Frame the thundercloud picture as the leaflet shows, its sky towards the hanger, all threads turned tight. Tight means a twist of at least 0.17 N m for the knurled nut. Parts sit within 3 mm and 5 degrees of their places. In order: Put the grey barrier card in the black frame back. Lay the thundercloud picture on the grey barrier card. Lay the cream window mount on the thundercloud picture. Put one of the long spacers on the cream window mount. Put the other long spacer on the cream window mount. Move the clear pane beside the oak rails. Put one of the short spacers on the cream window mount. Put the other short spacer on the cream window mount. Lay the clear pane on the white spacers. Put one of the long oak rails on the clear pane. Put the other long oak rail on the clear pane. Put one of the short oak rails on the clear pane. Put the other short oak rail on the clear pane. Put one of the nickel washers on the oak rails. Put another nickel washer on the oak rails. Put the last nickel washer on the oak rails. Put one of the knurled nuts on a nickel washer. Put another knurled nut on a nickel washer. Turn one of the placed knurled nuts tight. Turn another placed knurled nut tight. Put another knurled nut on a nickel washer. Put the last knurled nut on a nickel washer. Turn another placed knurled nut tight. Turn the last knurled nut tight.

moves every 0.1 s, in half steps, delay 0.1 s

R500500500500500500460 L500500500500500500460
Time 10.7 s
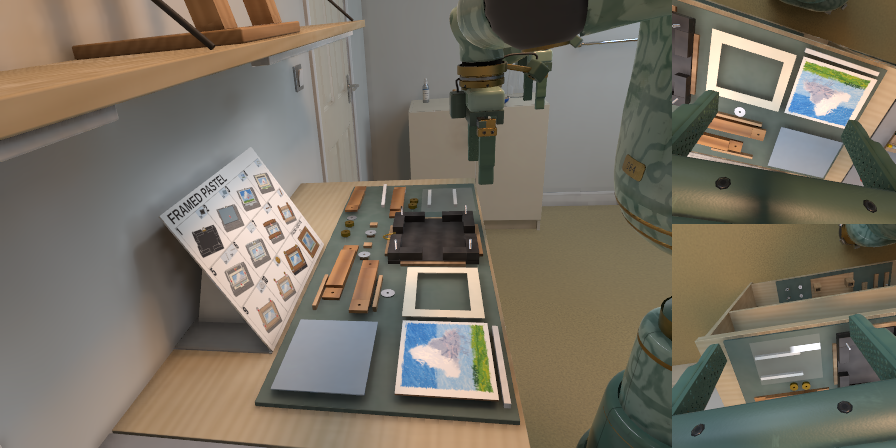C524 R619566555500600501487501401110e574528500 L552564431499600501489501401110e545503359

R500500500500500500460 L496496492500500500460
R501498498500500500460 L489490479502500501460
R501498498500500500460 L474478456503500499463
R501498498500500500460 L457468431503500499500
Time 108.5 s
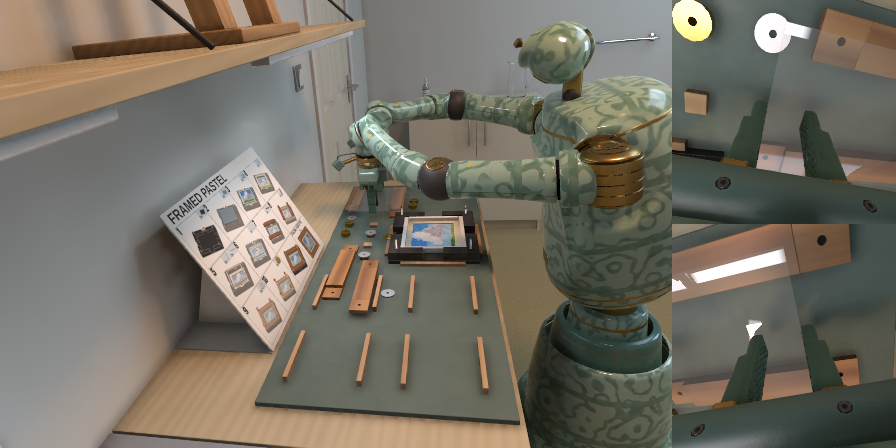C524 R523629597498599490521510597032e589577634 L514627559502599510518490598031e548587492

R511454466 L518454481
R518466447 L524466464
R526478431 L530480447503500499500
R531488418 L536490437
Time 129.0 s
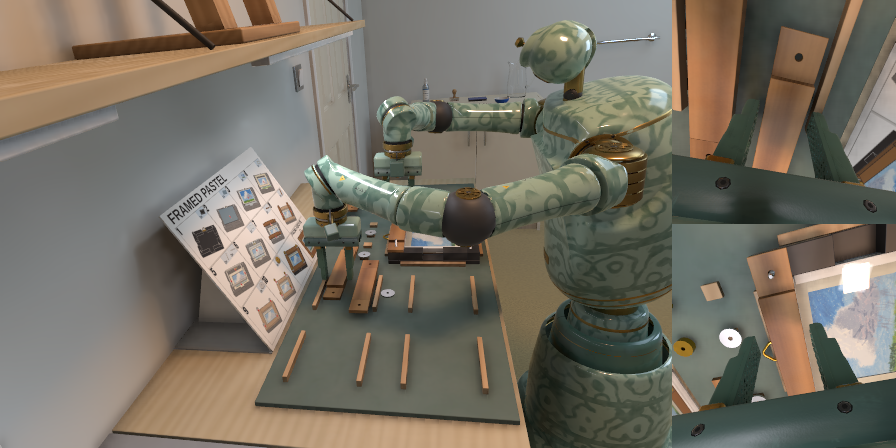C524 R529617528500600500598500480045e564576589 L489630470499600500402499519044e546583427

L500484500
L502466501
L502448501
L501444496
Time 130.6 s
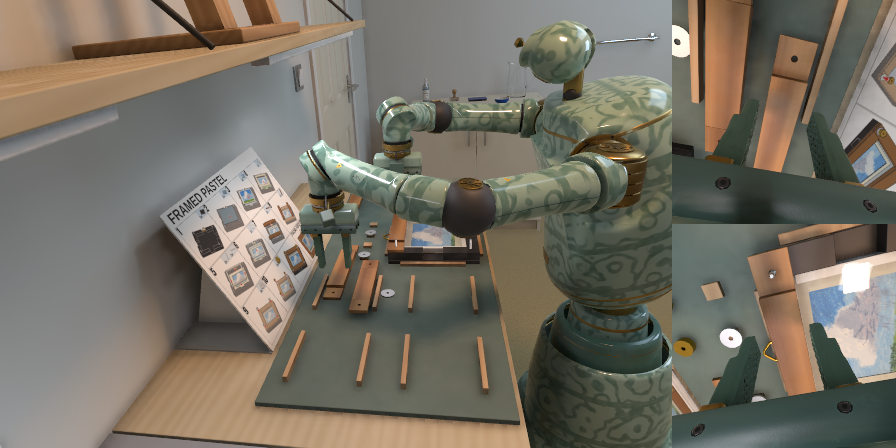C524 R529617528500600500598500480045e564576589 L489623469501600500402500520044e546579426

L504534506
L502522501
L503514499
L502506501
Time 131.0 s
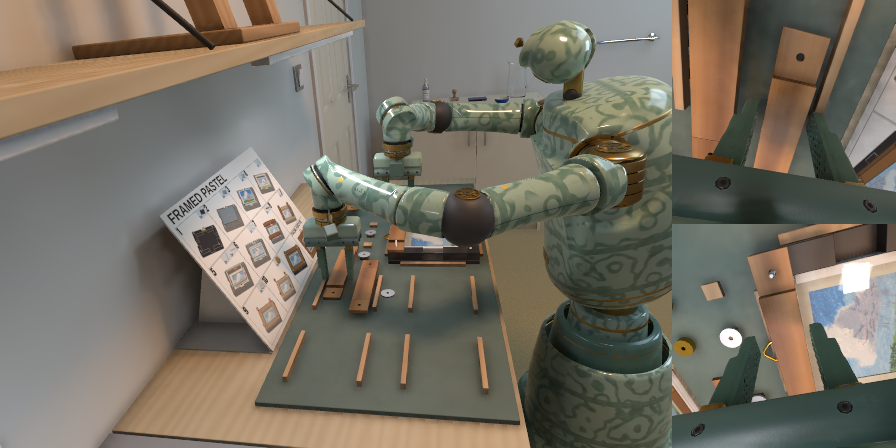C524 R529617528500600500598500480045e564576589 L490630470500600500402500519044e546583427

hold
hold
L502506501501500498482
hold
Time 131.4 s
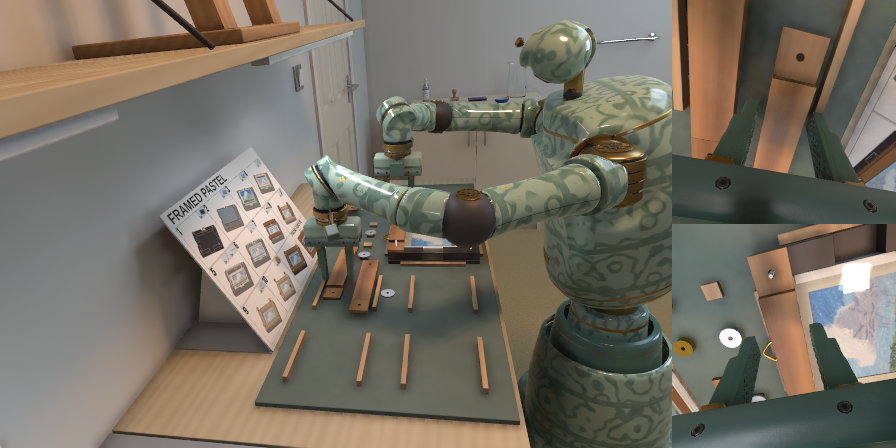C524 R529617528500600500598500480045e564576589 L490630470500600500402499519043e546583426

L503506499
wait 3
L503492499
L503476499
L504448501
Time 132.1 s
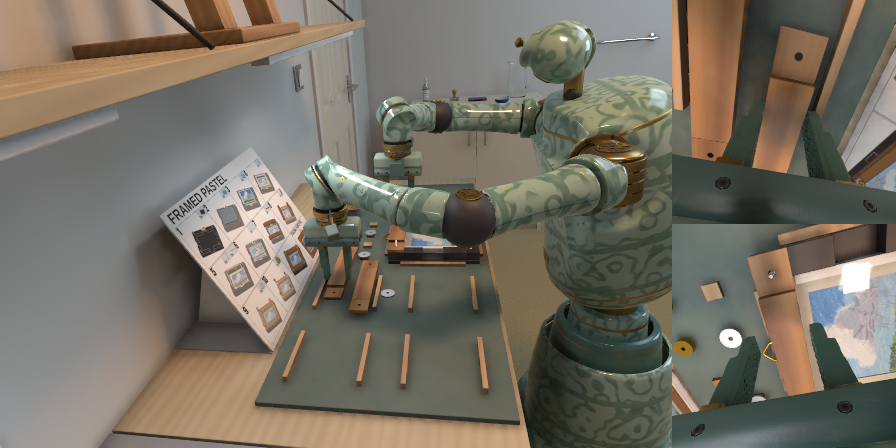C524 R529617528500600500598500480045e564576589 L490629470500600501402500519035e546583426

L511432504
L533438514
L557456524
L584474533
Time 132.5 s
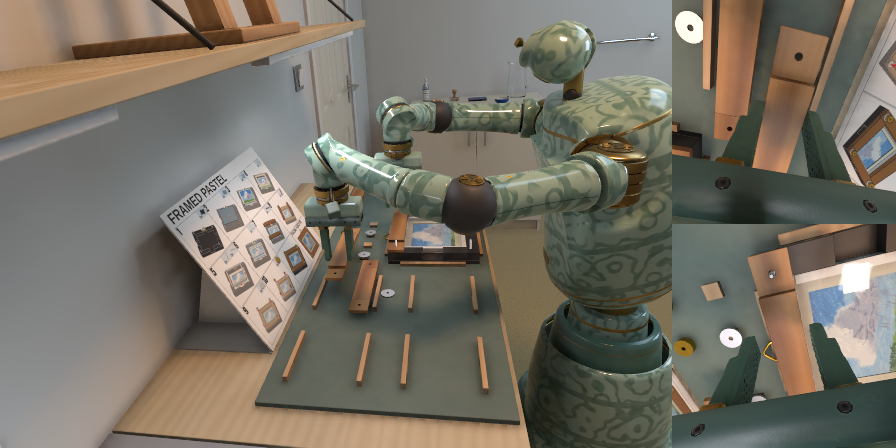C524 R529617528500600500598500480045e564576589 L493618472500600501402500519035e547576426

L600488541
L607496544
L609496545
L609496545
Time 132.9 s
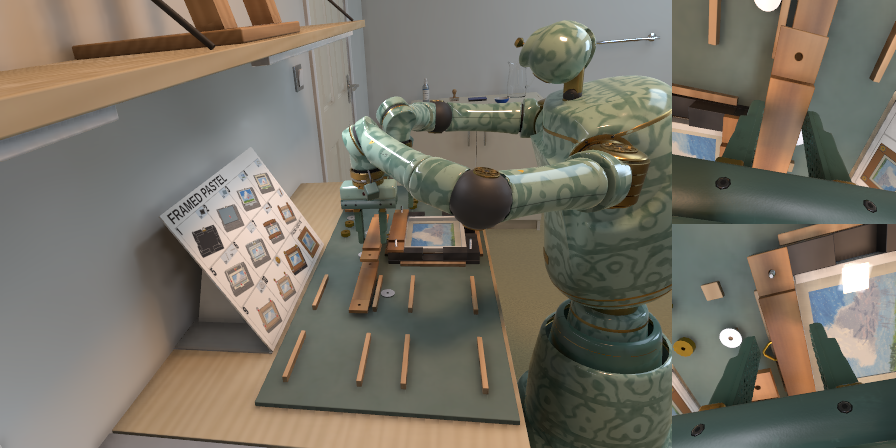C524 R529617528500600500598500480045e564576589 L513614480499600500402499519035e550572420

L611494546499500497500
L609496545
L609496545
L599498537501498498500
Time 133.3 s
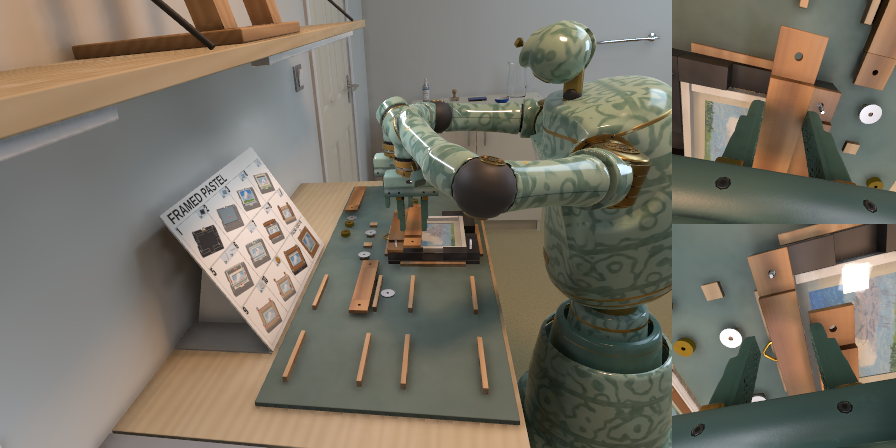C524 R529617528500600500598500480045e564576589 L536614489499600500402500519035e551567420

L586500528
L558504515
L536504507
hold
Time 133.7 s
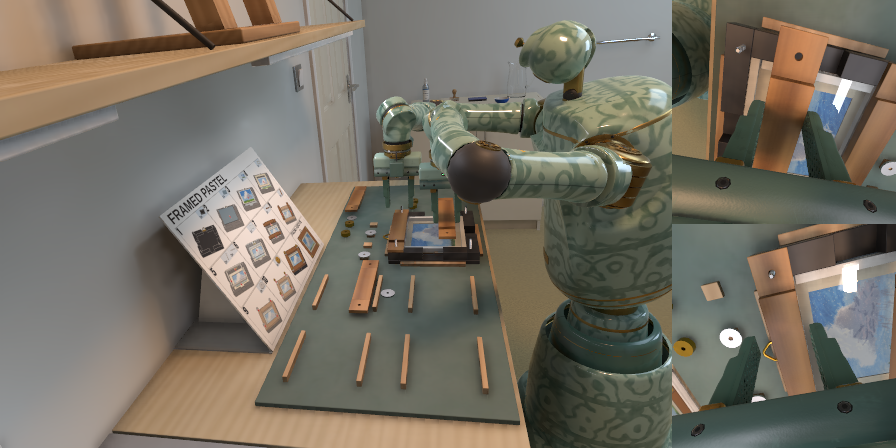C524 R529617528500600500598500480045e564576589 L553614495500600500402500518035e550563424

hold
L502498501
hold
hold
hold
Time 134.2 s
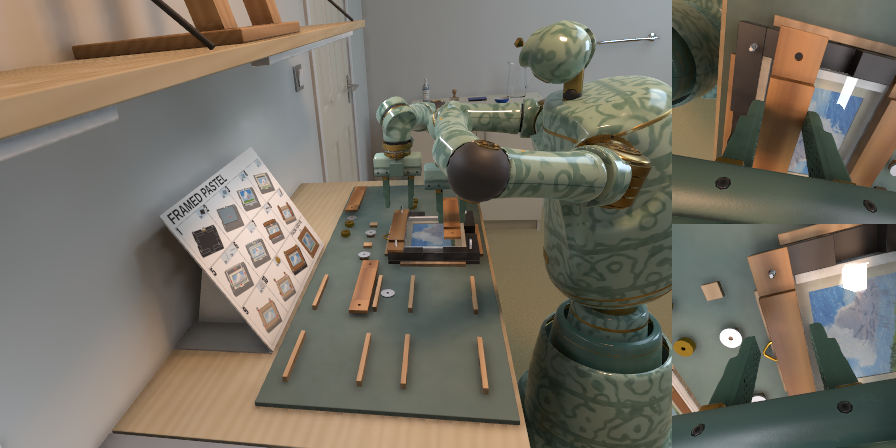C524 R529617528500600500598500480045e564576589 L555614495500600500402500518035e550563424

L511500500
L523500500502500501500
L537500499
L543502499502500501500
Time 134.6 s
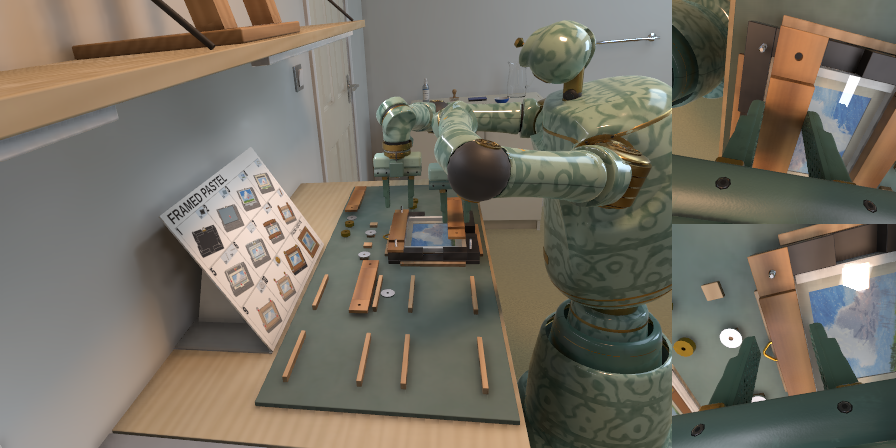C524 R529617528500600500598500480045e564576589 L558615495500600501402500518035e550563424

L534504500
L523504500
L513506500e496510500
L504506500502500501500
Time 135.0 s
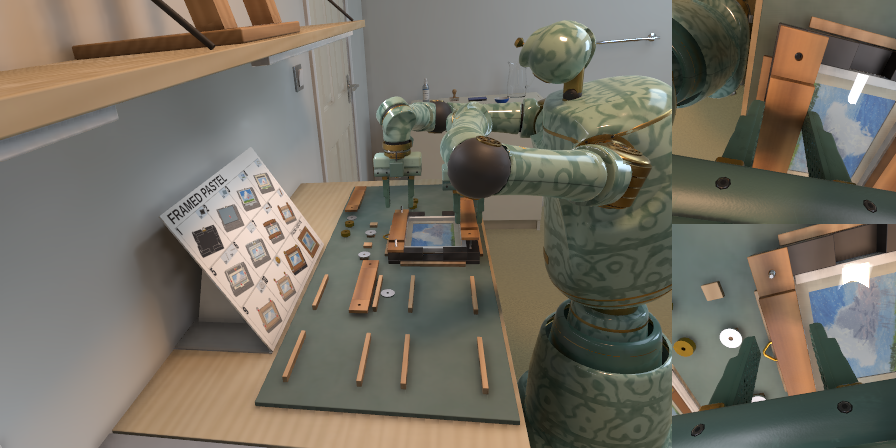C524 R529617528500600500598500480045e564576589 L564616495499600501402499518035e550562424

L500508500
L503510499
L503514499
L503516499
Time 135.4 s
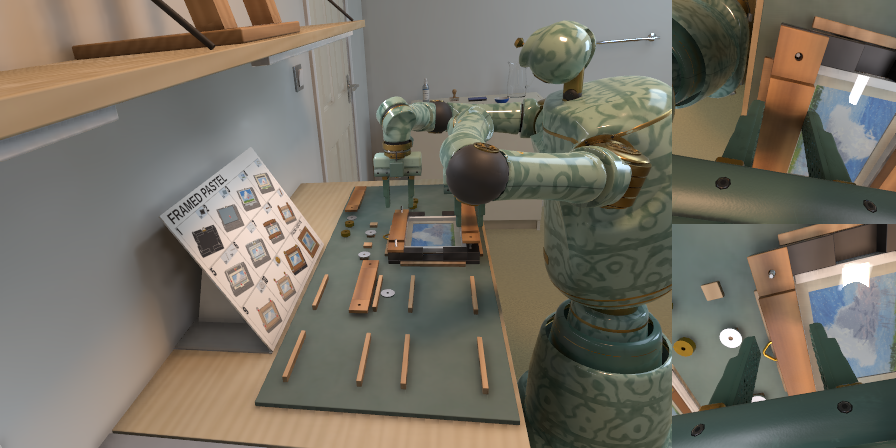C524 R529617528500600500598500480045e564576589 L565618495499600502402499518035e550564424

L503516499
L504516501
L502512501
L502508501
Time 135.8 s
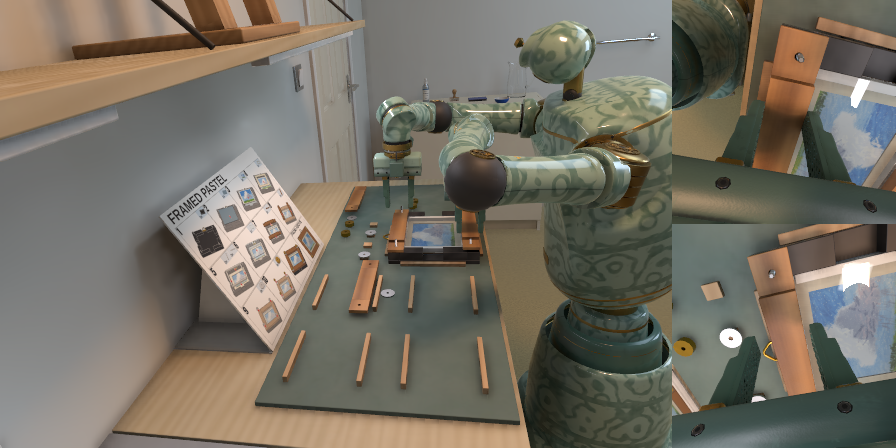C524 R529617528500600500598500480045e564576589 L565622495499600502402499518035e549567424

hold
hold
hold
R496500518 L503500499500502500510
R488500543
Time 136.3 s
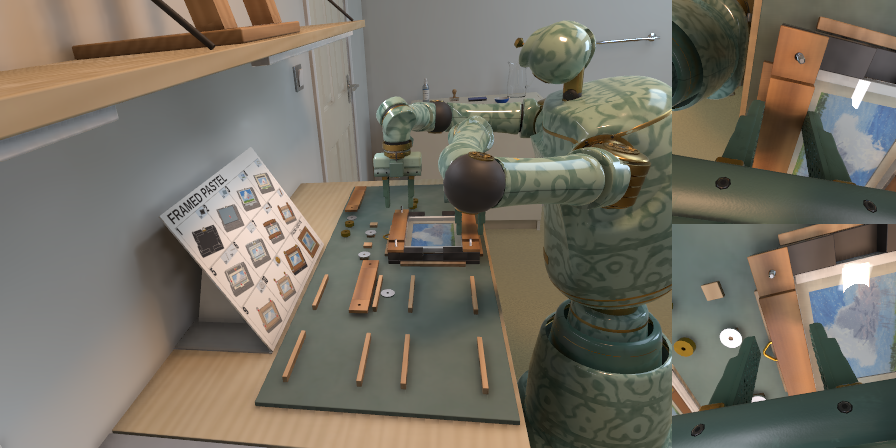C524 R529617528500600500598500480045e564576589 L565623495499600502402499518035e549568424

R477498574 L502496501
R469498601 L500490500498500499500
R463498616499498502500 L500476500
R463498623 L502466501498500499500
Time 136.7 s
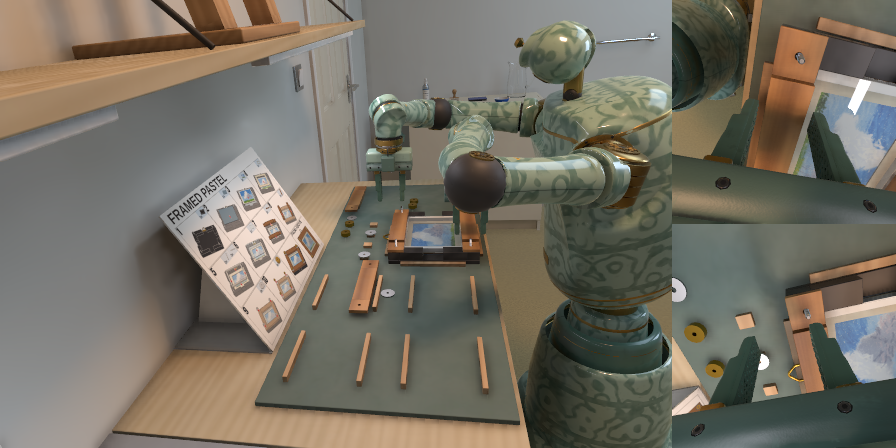C524 R525617543500600500598500479045e567575600 L565622495499600502402499519045e549567424

R462498625502498501500 L502464501
R460498626 L503472499498500499500
R460498626 L501484498
R462498625 L500494500
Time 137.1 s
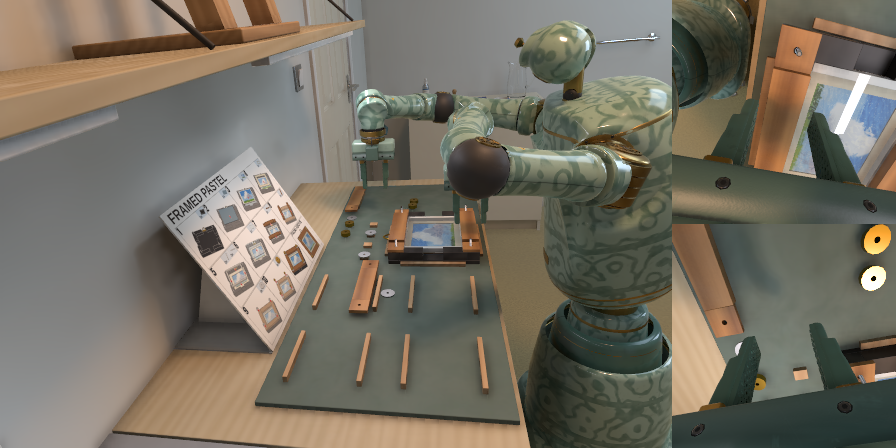C524 R517617570500600499598500481045e573574613 L565615495500600500402500519045e550562424

R464500619
R465500611
R473498584
R482498553504500501500
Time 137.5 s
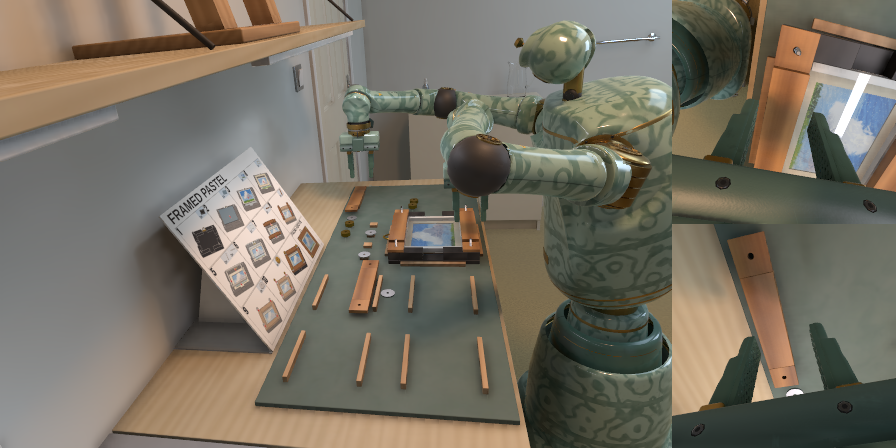C524 R509618596501600499598499481045e577572619 L565615495500600500402500519045e550561425

R492498522
R498498506
hold
hold
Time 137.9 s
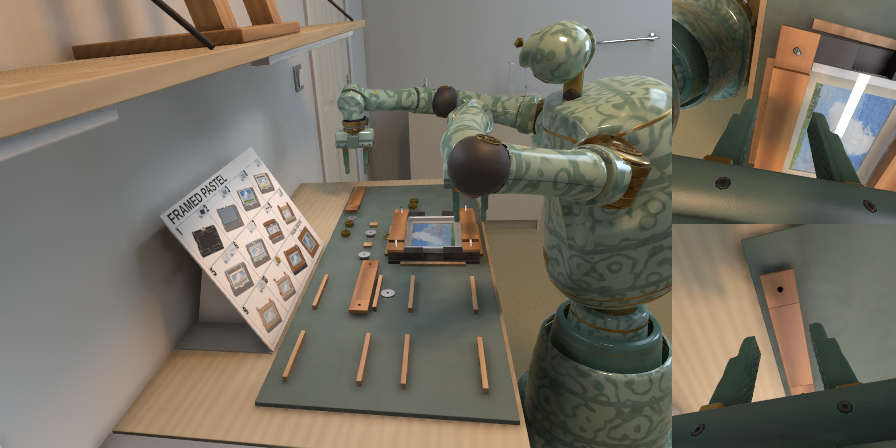C524 R507617604500600500598500481045e577571618 L565615495500600500402500519045e550561425

hold
hold
R501500498
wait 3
R501516492
R498536482
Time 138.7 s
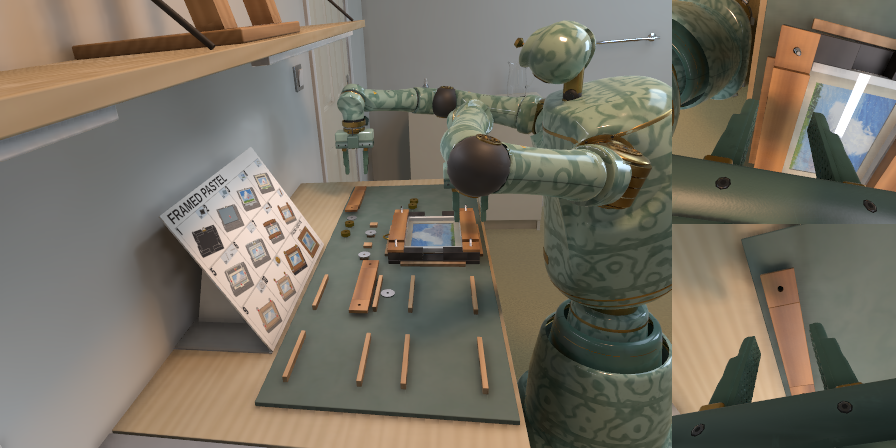C524 R507618603500600500598500481045e576571618 L565615495500600500402500519045e550561425

R496552477497502501500
R496558477497504501500
R499552485e497540497
R500536494
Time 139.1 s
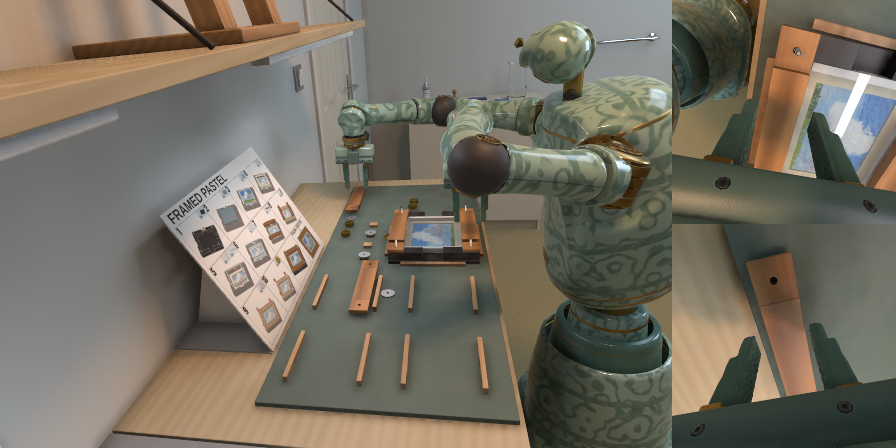C524 R506630599500600500598500480045e575578618 L565615495500600500402500519045e550561425

R501524498
R501516498
R501508498
R502500501
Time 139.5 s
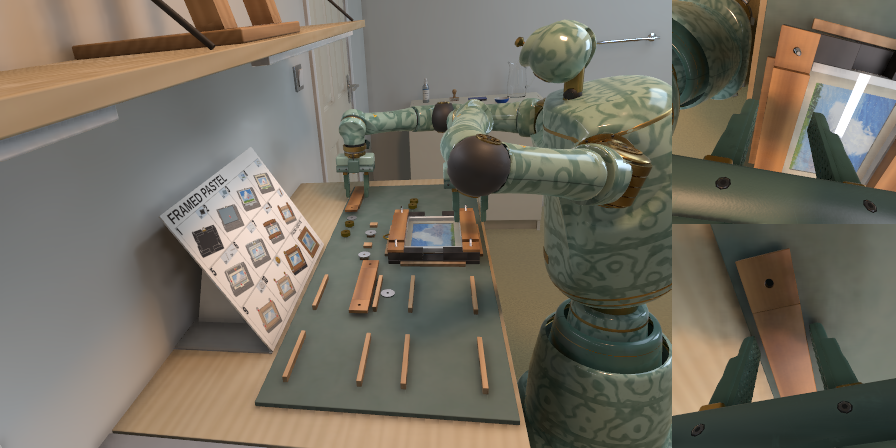C524 R506635598500600500598500480045e575582618 L565615495500600500402500519045e550561425

hold
R502498501500500500481
hold
hold
hold
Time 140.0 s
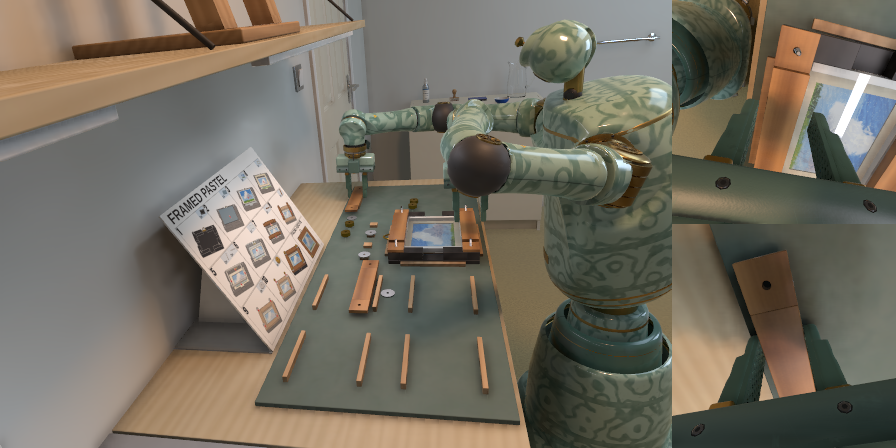C524 R506635599500600500598500480035e575583618 L565615495500600500402500519045e550561425

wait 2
R500486500 L485500488
R502468501 L467500475
R503446497 L440500454
R507430494500496500500 L416498439
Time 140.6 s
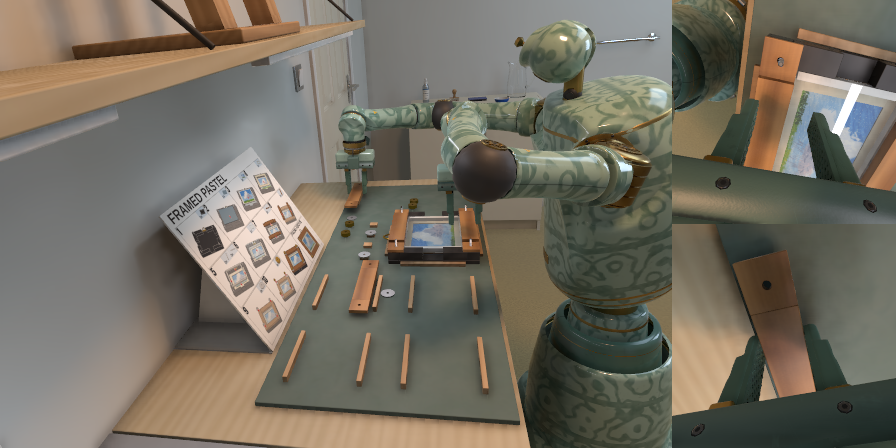C524 R506631599500600500598500480035e575581618 L560615491500600500402500519045e551562421

R518432481500482500500 L401500427
R533448463500464500500 L396500423
R551470442502442501500 L394500422
R565486428502428501500 L394498424
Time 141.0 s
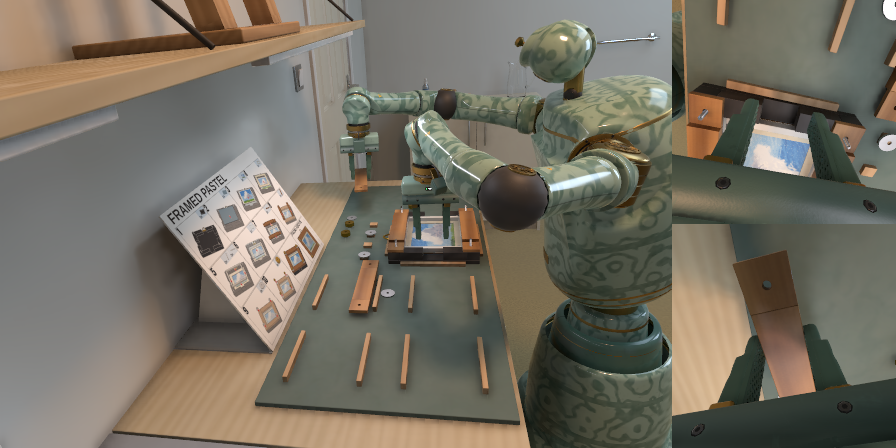C524 R510618593499600500600501499035e577573619 L538615476501600500402501519045e558569409

R573496418501420498500 L394500424
R574500415501418498500 L394500424
R575500413500416500500 L398500426
R574500415500416500500 L406500431
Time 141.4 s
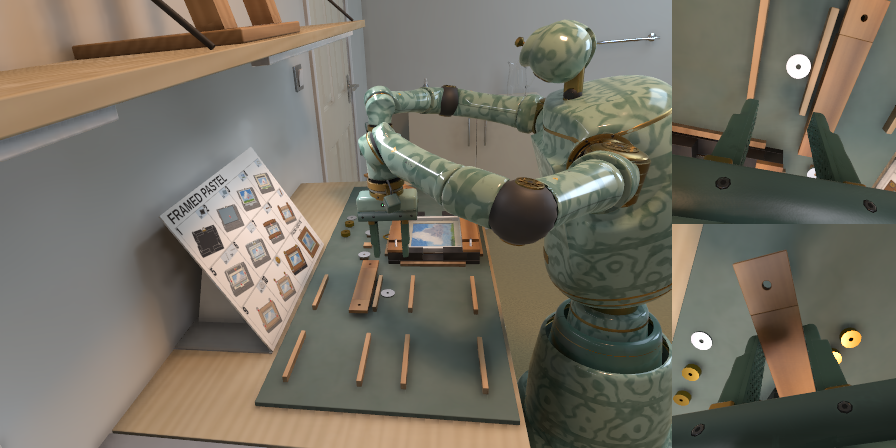C524 R525617575500600500583500556035e579571622 L515615460501600500402501519045e560573405

R574500415500418500500 L430498448
R573500414500420500500 L453498465
R561502422500432500500 L476498485
R547506432500448500500
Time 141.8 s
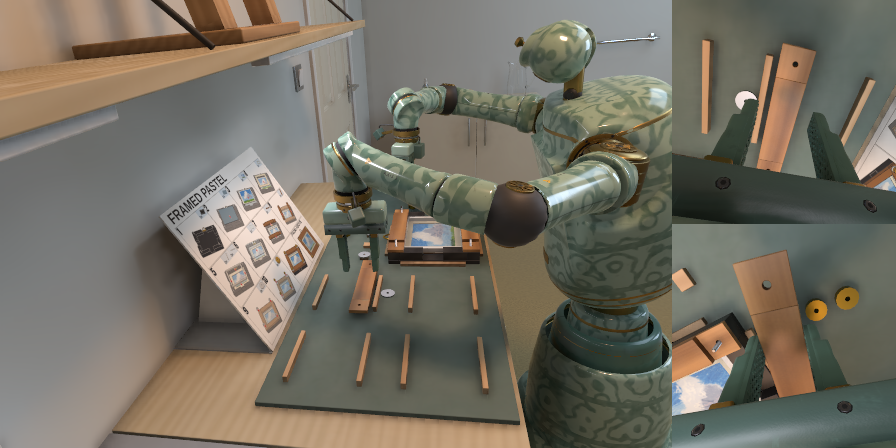C524 R540617557499600500538500593035e577570619 L502615450501600500402501519045e558575408

R526508452500470500500
R510506472500488500500
R503502486
R501500496
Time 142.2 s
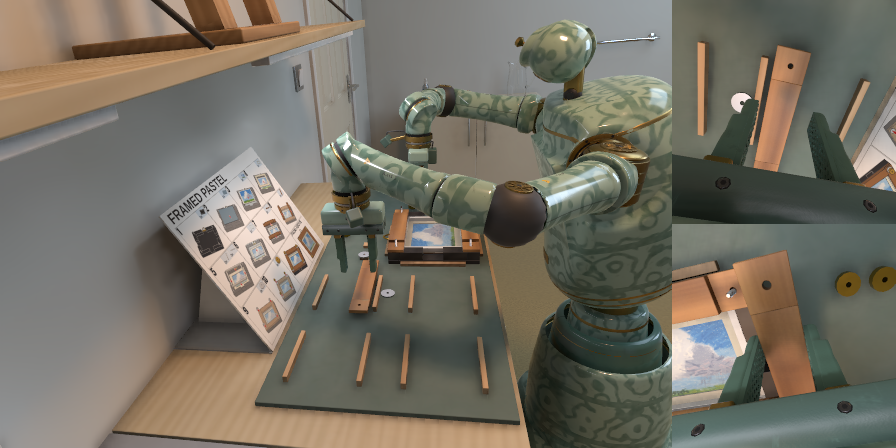C524 R545619548499600500519500598035e574569613 L501615450500600500402500519045e558575408

R502498501498500499500
R502498501
R501498498
R500500489501500498500
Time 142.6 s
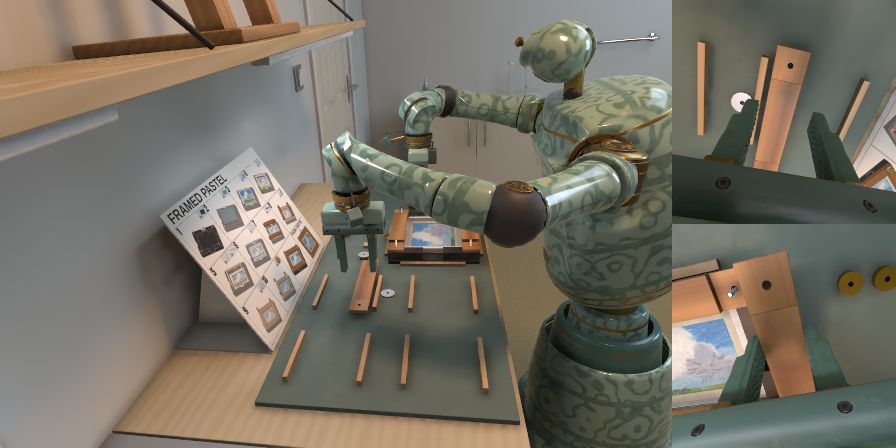C524 R545619548500600499519501598035e574570613 L501615450500600500402500519045e558575408

R501500479503502499500
R502502467503502499500
R500502460501502496500
R499504468
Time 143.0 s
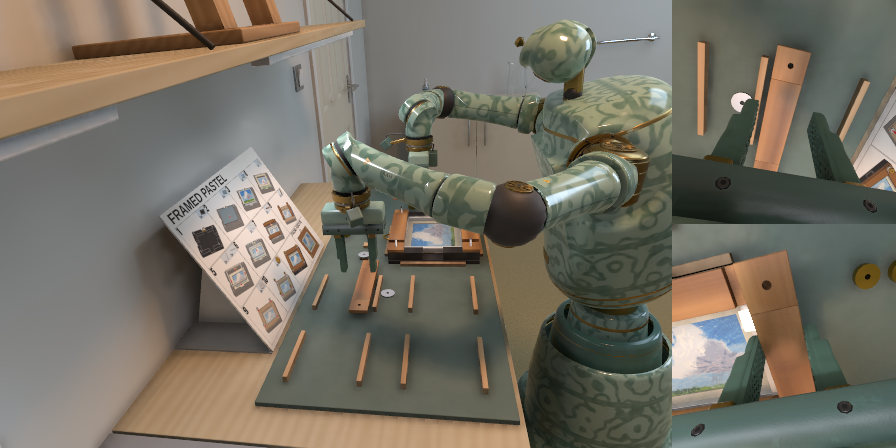C524 R544619542501600501519499598035e572569609 L501615450500600500402500519045e558575408

R501504479500502500500
R501506492500502500500
R501508498
R500508500
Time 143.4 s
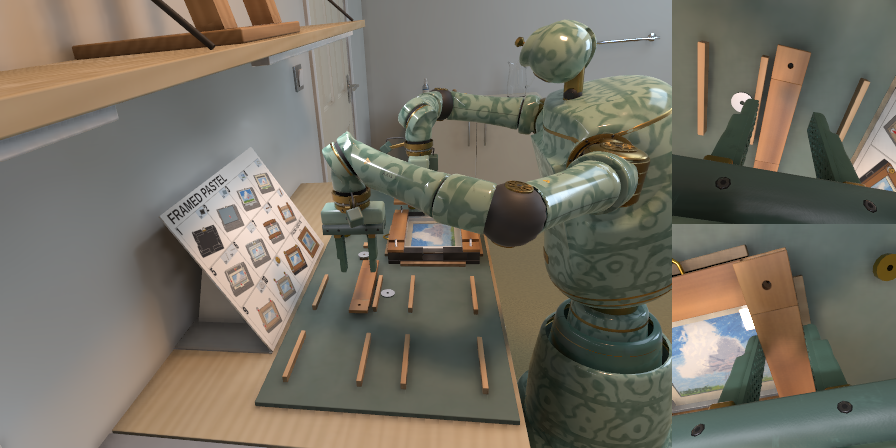C524 R544621538502600501521498598035e569570604 L501615450500600500402500519045e558575408

R502510501
R502512501
R502514501
R502516501
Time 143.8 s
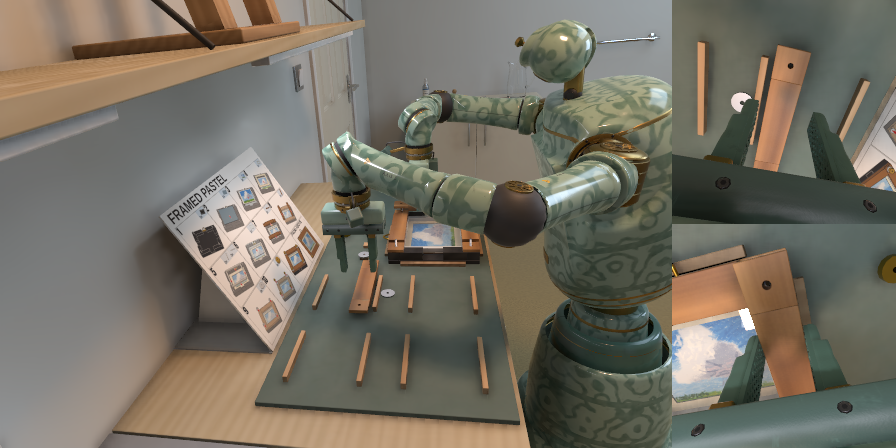C524 R544623538502600501521498598035e569572604 L501615450500600500402500519045e558575408

R502516501
R502512501
R500508500
R500504500
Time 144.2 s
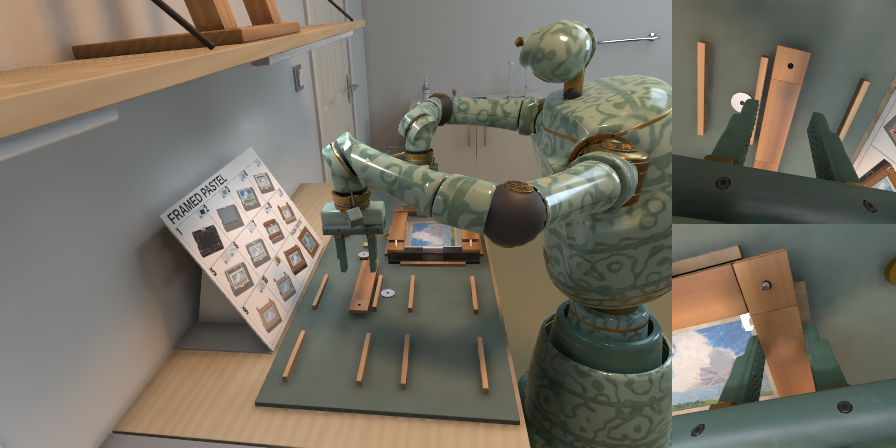C524 R544627539502600501521498598035e569574605 L501615450500600500402500519045e558575408

hold
hold
R502500501499500502510
hold
hold
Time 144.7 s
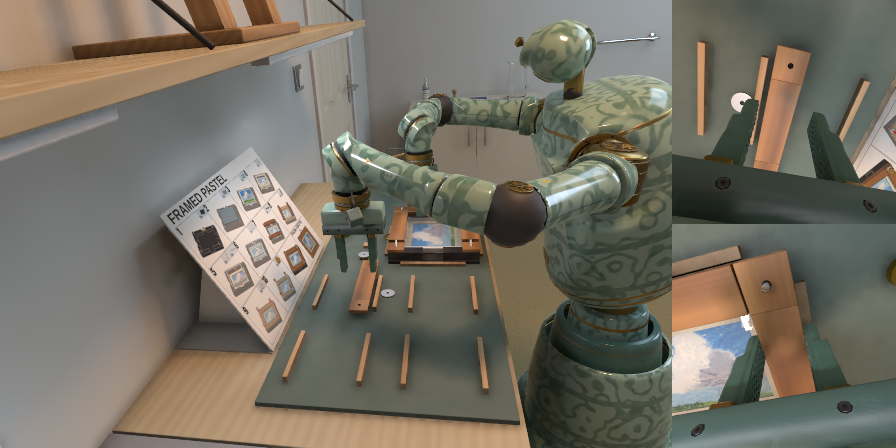C524 R544627539502600501521499598037e569574605 L501615450500600500402500519045e558575408

hold
R500498500
R500494500
R502488501
R502472501
